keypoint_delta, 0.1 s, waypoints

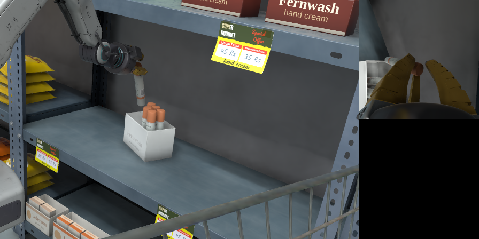R -92 298 1219, 41 31 86, 14 -95 28, 28. Camera 572, 4 36 93, 99 -12 0

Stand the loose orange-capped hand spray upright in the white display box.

R503502508502487505499507498
